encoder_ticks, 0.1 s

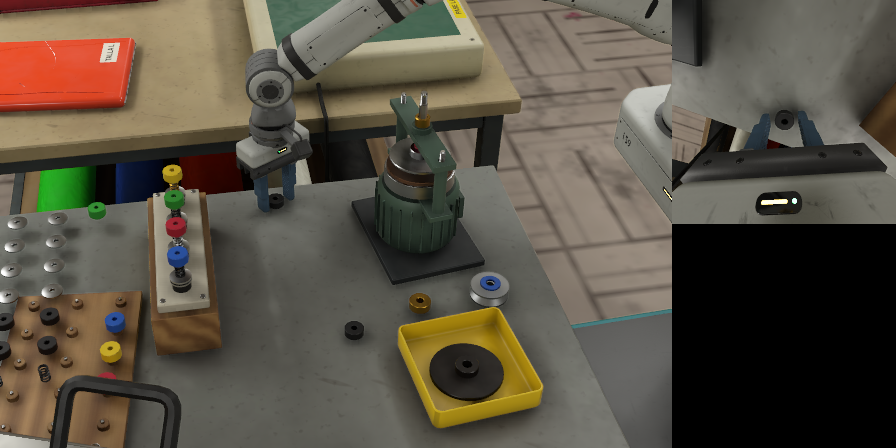R joints 7 63 62 1 55 -124, 753 -85 17, 0 1 -100, 89 45 0, 40. Torso joints 488. Base. Camera 920 1184 1020, -16 -75 -64, -98 21 0
2129,2769,2753,2054,2671,634,40,488,0,0,2048

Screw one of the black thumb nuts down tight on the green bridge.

2129,2772,2752,2054,2668,634,40,488,0,0,2048
